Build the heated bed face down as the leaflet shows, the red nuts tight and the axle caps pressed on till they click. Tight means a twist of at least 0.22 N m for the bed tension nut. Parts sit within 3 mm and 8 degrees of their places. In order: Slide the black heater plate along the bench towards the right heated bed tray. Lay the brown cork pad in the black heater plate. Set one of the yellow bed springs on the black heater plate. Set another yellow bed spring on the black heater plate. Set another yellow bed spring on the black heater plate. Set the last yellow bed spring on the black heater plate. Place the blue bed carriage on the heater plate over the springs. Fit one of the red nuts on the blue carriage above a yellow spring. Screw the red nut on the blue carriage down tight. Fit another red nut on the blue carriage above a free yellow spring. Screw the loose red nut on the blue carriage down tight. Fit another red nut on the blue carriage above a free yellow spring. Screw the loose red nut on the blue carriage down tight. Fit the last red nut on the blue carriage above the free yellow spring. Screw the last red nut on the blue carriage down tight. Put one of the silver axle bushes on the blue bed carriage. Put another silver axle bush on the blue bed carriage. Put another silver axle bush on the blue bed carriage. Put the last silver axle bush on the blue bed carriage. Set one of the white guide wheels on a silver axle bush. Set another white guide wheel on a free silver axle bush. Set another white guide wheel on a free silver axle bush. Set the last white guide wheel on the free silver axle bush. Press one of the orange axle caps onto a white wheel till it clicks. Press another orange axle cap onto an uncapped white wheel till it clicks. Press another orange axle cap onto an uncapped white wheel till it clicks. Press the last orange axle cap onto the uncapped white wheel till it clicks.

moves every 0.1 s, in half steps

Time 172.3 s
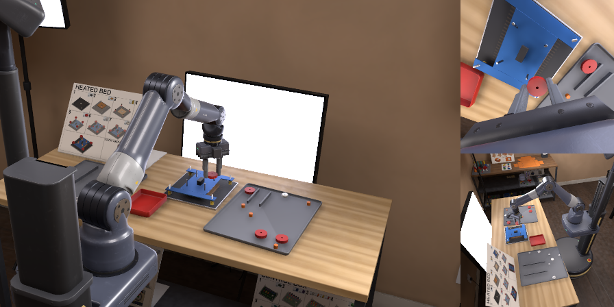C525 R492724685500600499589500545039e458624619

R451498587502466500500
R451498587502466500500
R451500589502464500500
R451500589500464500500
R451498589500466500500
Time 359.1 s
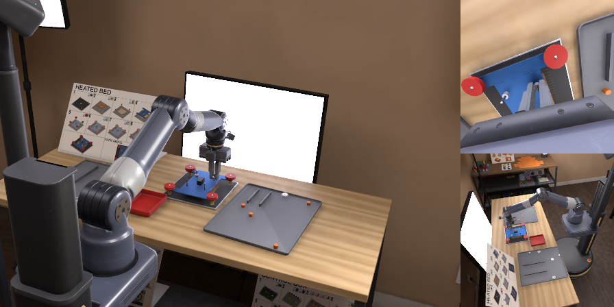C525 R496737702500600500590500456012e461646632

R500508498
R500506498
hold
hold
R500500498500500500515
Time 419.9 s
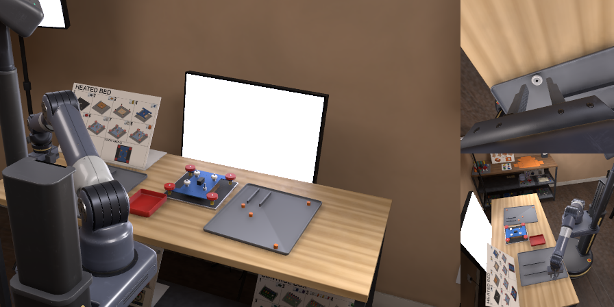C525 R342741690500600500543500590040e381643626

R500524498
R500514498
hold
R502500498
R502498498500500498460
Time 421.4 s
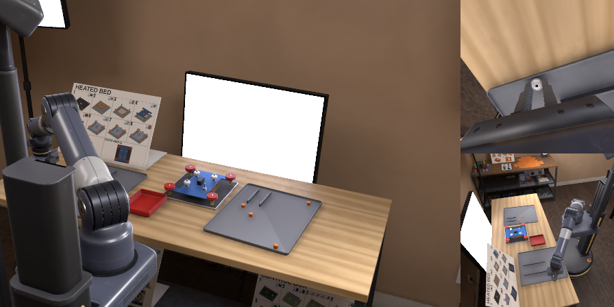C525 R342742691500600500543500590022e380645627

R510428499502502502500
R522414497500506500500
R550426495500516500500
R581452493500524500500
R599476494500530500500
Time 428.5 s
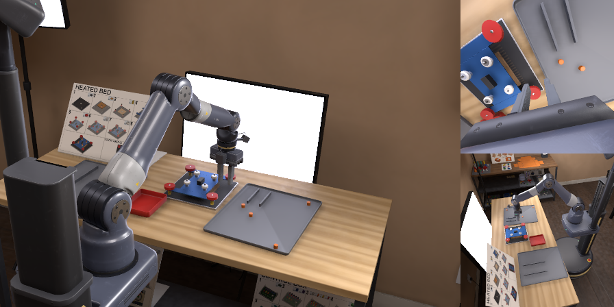C525 R509725672500600500581501441030e464623614

R595510453500522498500
R570528466500516498500
R541548478500508500500
R519546491500504500500
R506532496
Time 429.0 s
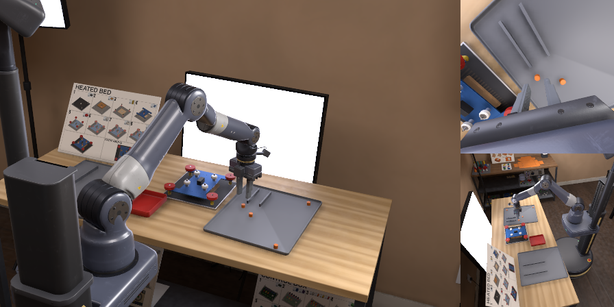C525 R522735665500600500574500433030e474630613

R500514498
R498504498
hold
R498498498
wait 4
R500518500
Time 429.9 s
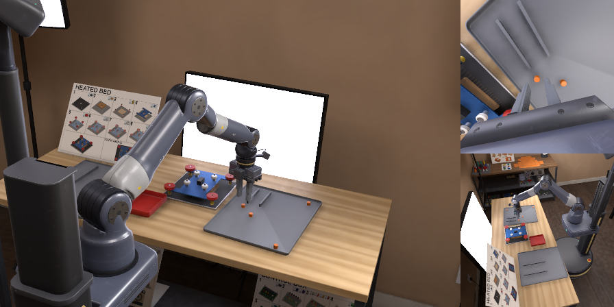C525 R522736665500600500574500433030e474631613

R500536500
R500538498
R498526498
R498514498
R498506498
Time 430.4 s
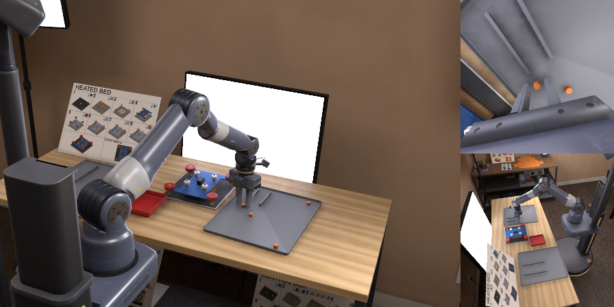C525 R522744665500600500574500433030e476635615

hold
hold
R500498500500500500470
hold
hold
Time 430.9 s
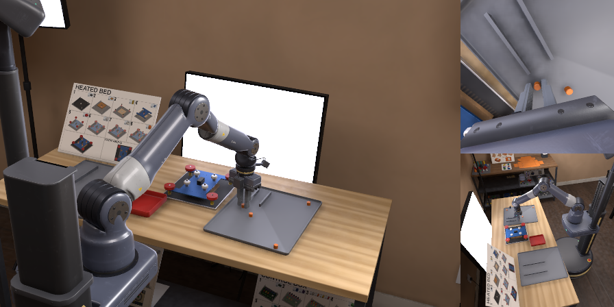C525 R522744665500600500574500433016e476636615

hold
hold
hold
R500494498
R500478498
R498458498
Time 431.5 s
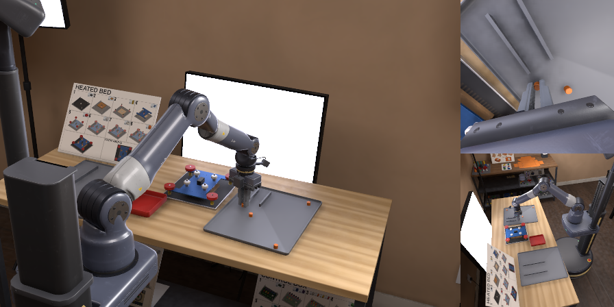C525 R523743665500600500574500433013e476635615

R494432502500498500500
R487416509
R468424528500492500500
R449446549498486500500
R434472564498482500500
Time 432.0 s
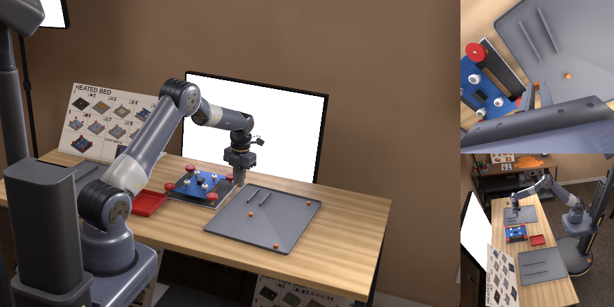C525 R518726670500600500577500437013e469627614

R428492568500482500500
R426500570502482500500
R426500570502482500500
R428498568500482500500
R428498568500482500500
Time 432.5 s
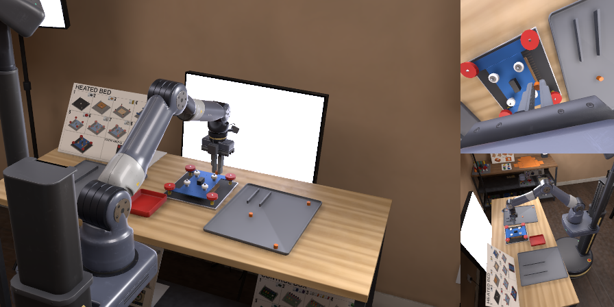C525 R498724689501600499587499451013e459631624

R428498568502482500500
R432500564502482502500
R443504553500484502500
R456508541500488500500
R477512523
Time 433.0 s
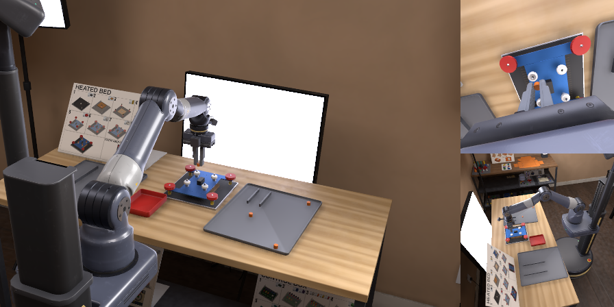C525 R481725706500600499594500465013e452640633

R492514508
R500510500
hold
hold
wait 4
R500500498
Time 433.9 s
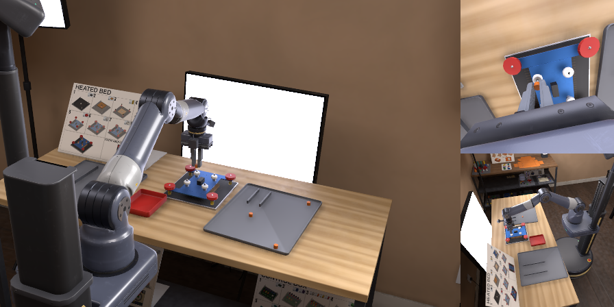C525 R479727709500600500594500466013e451641634

R500504498
R500510498
R502510498
R502508498
R500508498
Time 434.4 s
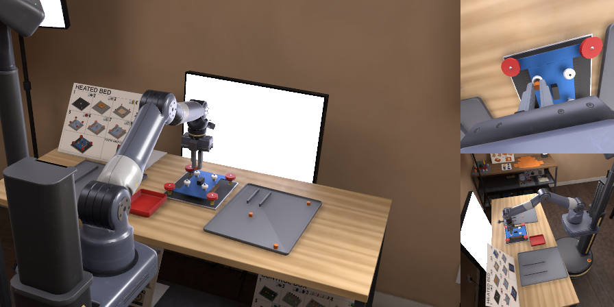C525 R479729709500600499594500466013e451643634

R500508498
R500508498
R500508498
R500508498
R500510498
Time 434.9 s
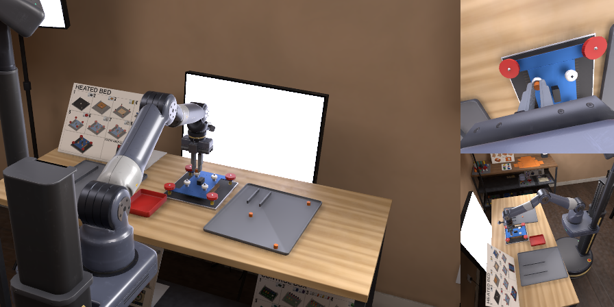C525 R479732709500600500594500466013e452643635

R500512498
hold
R500498498
hold
hold
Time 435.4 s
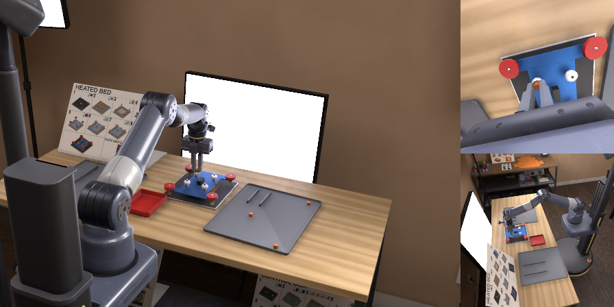C525 R479732709500600500594500466013e452644635

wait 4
R500496498
hold
hold
R500496498500500500514
R500496498500500500511
hold
hold
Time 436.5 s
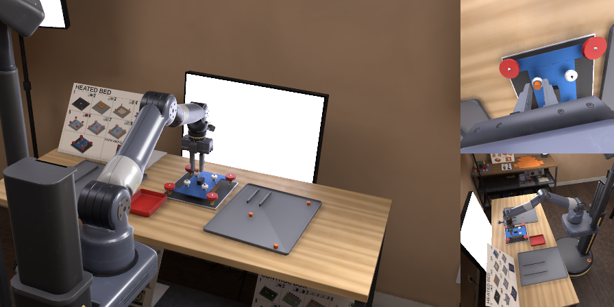C525 R479732709500600500594500466024e452644635

R502488494
R505466490
R522460471502506500506
R547472443502514500500
R567488422500520500500
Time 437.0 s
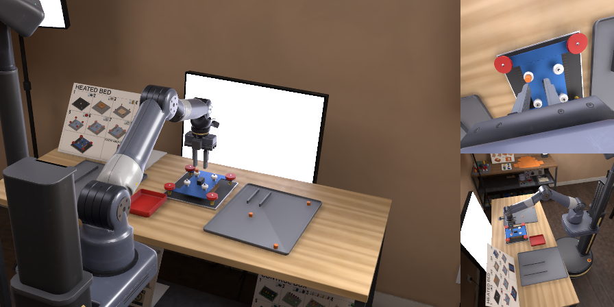C525 R484726703500600500592500462030e454636630

R573496414500520500500
R573498414500520500500
R571498414500520500500
R571498416498520500500
R573498414498522500500
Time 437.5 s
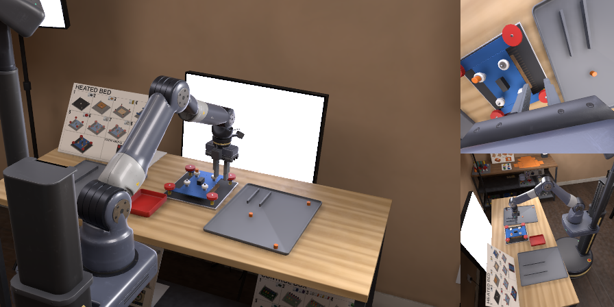C525 R504725679500600500583500445030e463626617

R571498414500522500500
R569498414500520500500
R569502416500520500500
R569506418500520500500
R558522431500516498500
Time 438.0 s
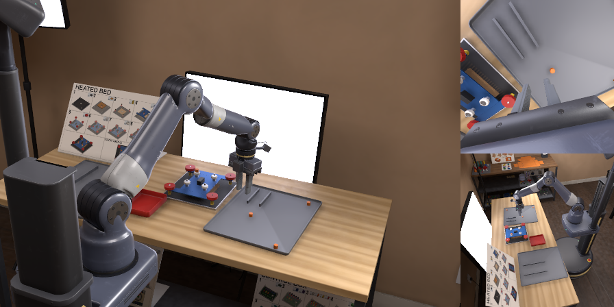C525 R523726656500600500571501429030e473623606

R537544456498510498500
R517550477
R504538492500502500500
R500520498
R498506500
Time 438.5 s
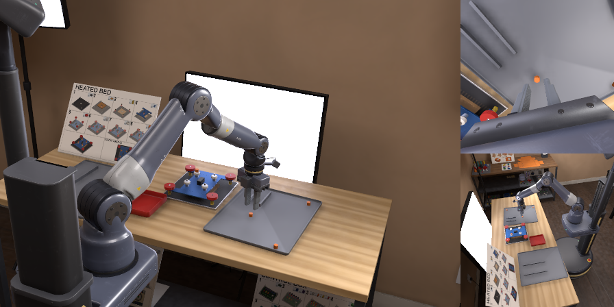C525 R529736650500600500567500426030e478627605

hold
hold
hold
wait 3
R500518498
R498536498
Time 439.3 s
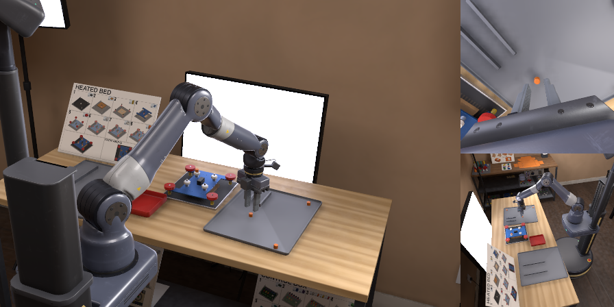C525 R528739650500600500567500426030e478628606

R498538498
R500526500
R500514498
R498504498
R498500498
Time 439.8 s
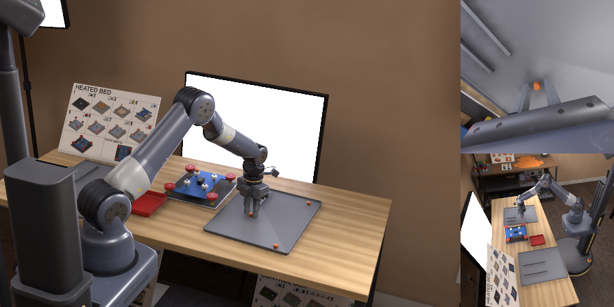C525 R528745650500600500567500426030e480631608

hold
R500498500500500500470
hold
hold
hold
hold
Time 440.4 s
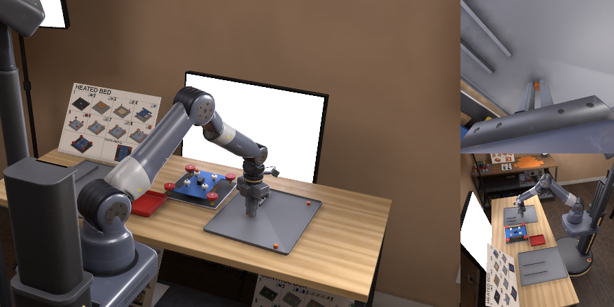C525 R528744650500600500567500426013e480631608

hold
R498496498
R498480498
R498458500
R498430504
R491416512500498500500
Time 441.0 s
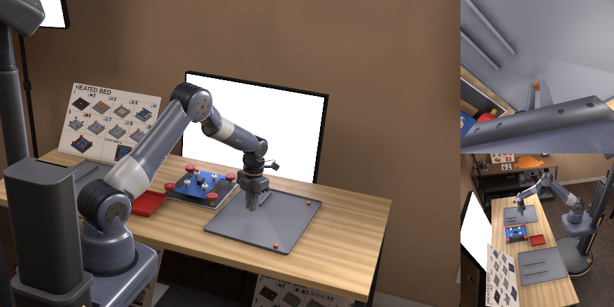C525 R528738650500600500567500426013e478627606

R476424533500492500500
R461448558500486500500
R452472575500484500500
R445490583500482500500
R445500581500482500500
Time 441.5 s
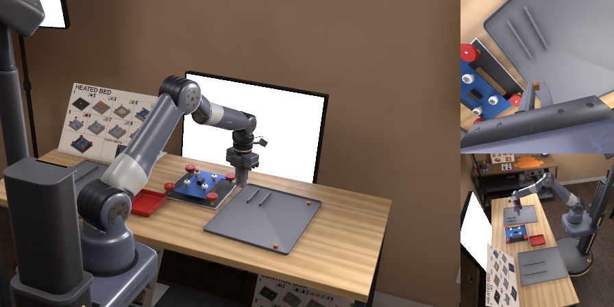C525 R519724665500600500574500433013e469625611

R443500583500482500500
R445498583502482500500
R445498583502482500500
R445498581502482500500
R447500577500482500500
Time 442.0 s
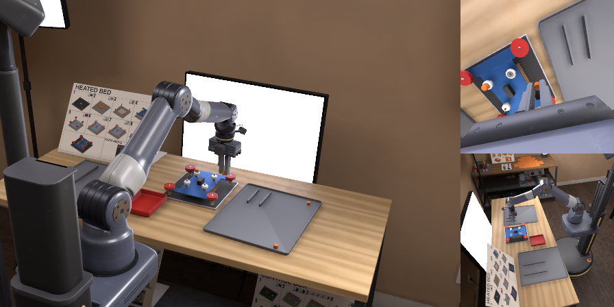C525 R503724690500600500586500449013e463633623

R456504564500486500500
R467510550502488500500
R482514527
R494516508
R500508500
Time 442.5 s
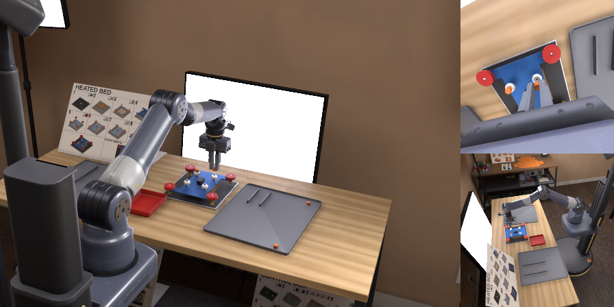C525 R496727702501600500590500456013e460641630

R500502498
hold
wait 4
R500500498
R500506500
R500510500
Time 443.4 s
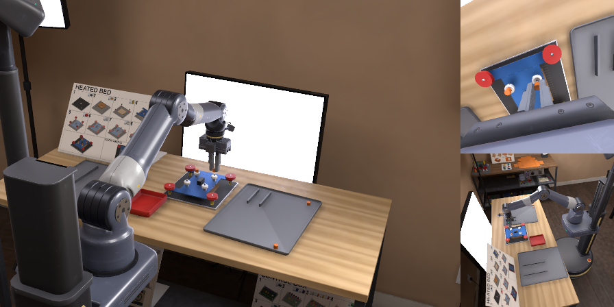C525 R496728702501600500590500456013e460641630

R500510500
R500508498
R500508498
R500508498
R500508498
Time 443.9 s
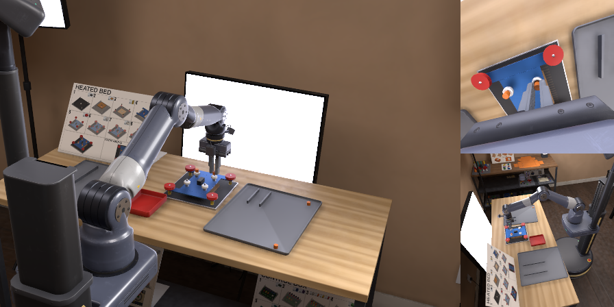C525 R496731702500600500590500456013e460643631

R500508498
R500508498
R500512498
hold
R500498498
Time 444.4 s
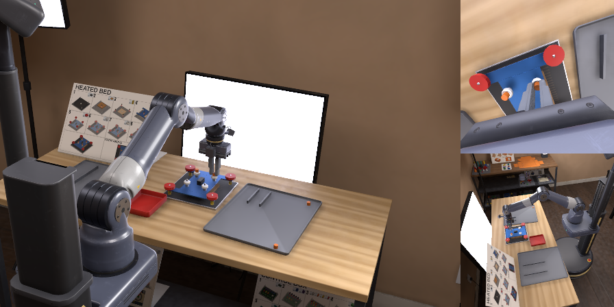C525 R496732702500600501590500456013e460643631

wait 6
R500496498
hold
hold
R500496498500500500514
R500496498500500500511
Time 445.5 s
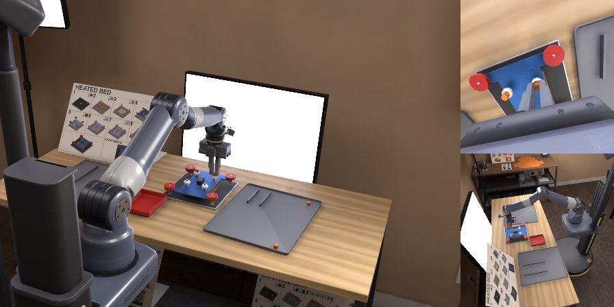C525 R496732702500600500590500456013e460643631

hold
hold
R500488496
R503468490
R516460469500500500506
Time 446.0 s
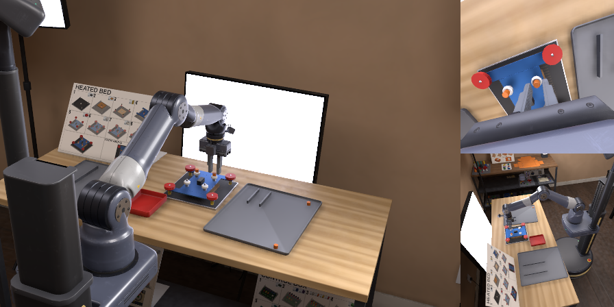C525 R496729701500600500590500456024e460641630

R534474436
R545488410
R550494403500502500500
R550496403
R550498401
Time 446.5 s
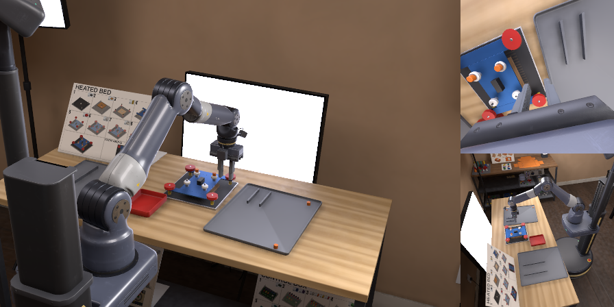C525 R508725679500600501590500455030e465627617

R550498401498502500500
R550498403
R550500403500502500500
R550500401500502500500
R548498403
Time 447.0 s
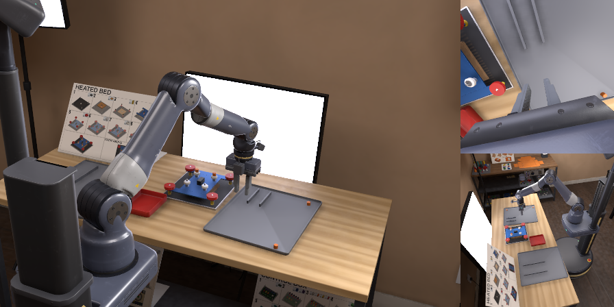C525 R521725652500600500589500454030e471619603

R548498403
R550498403500502500500
R552498403
R550498403498502500500
R550498403498502500500
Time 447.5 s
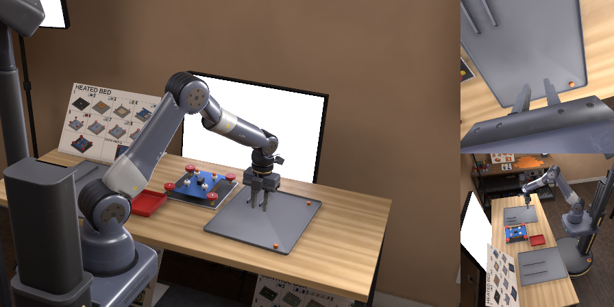C525 R535725626500600500588500453030e477616590

R548502403
R548508405500502500500
R538524424
R525546451
R509550477
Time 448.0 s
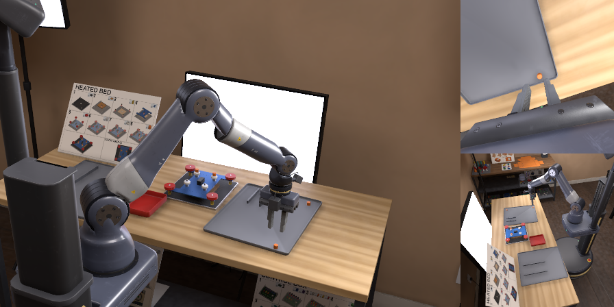C525 R545729605499600501588501452030e485619581

R502536492
R500520498
hold
hold
hold
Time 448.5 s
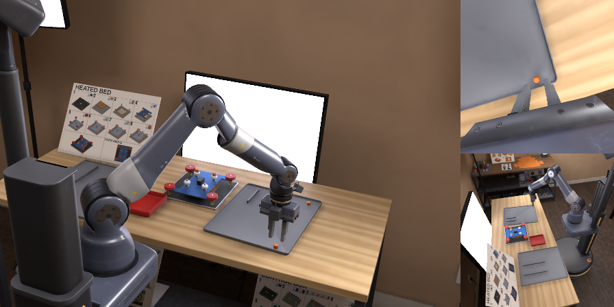C525 R546737603500600500588500452030e487621581

hold
hold
R498498502
hold
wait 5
R498518500
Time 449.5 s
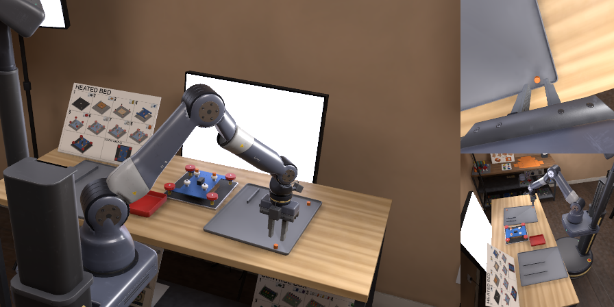C525 R546736603500600500588500452030e487621582

R498536500
R498538500500500498500
R498526498
R498514498
R498506498
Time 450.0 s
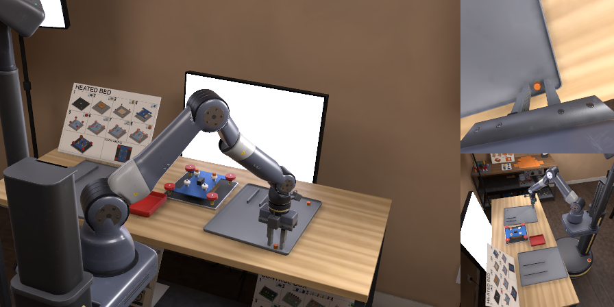C525 R546744603500600500588500452030e490625583

hold
hold
R498498500500502500470
hold
R500500500500500500500
hold
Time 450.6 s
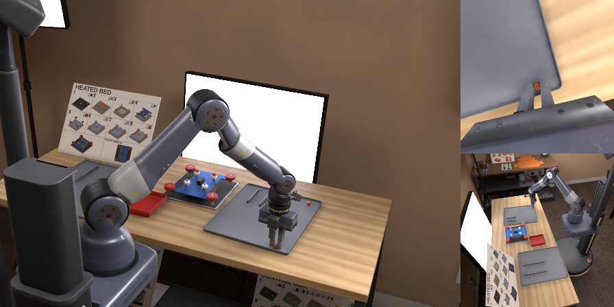C525 R546744603500600500587500451013e490625583

hold
hold
R498486500
R498466500
R496440502
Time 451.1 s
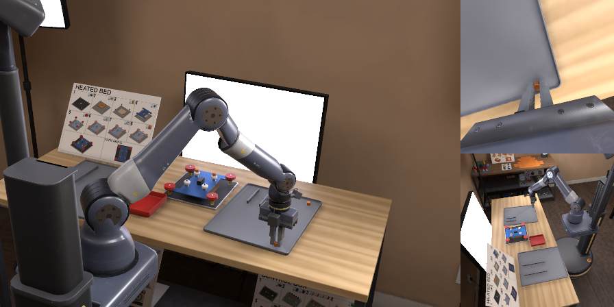C525 R546742604500600500587500451013e489623582

R492416508
R477416525500498500500
R453440549500496500500
R436468570500496502500
R431488578500496502500
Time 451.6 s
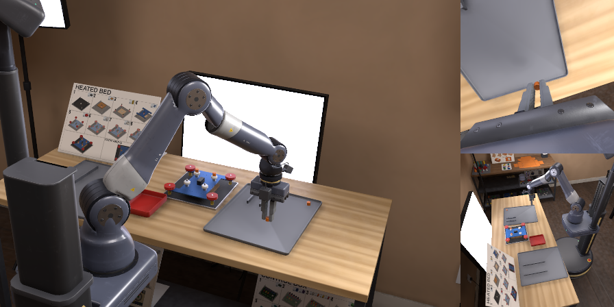C525 R537724614500600500588500453013e477613584

R427496580500494500500
R427498580500494500500
R427500580
R429500578502496500500
R427498580502494500500
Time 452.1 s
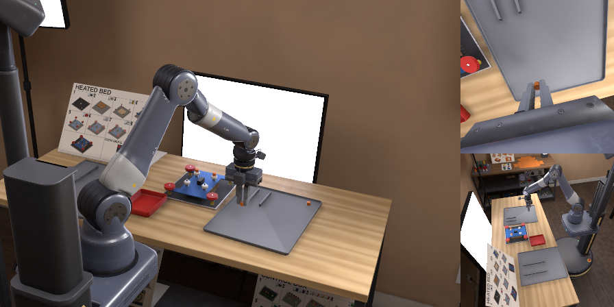C525 R518724636501600500590499457013e467612594

R429498578500494500500
R429500578500496502500
R427500580502496502500
R429498578502494500500
R429498578
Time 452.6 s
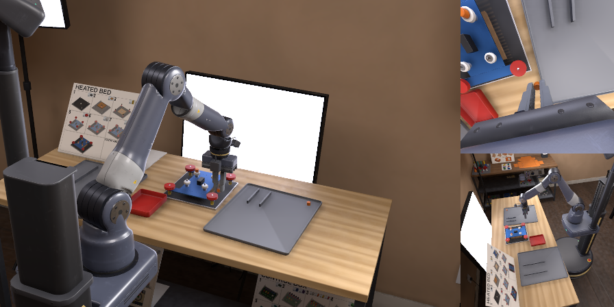C525 R498724658501600500592499462013e459613605

R429500578500496500500
R427500580500494500500
R429500580
R431498576502496502500
R436500568502494502500
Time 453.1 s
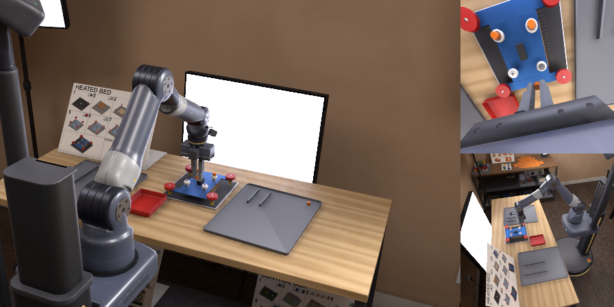C525 R481724678501600499594499465013e450619616

R447504557
R464510540
R483516517
R496514504
R500506498500498500500
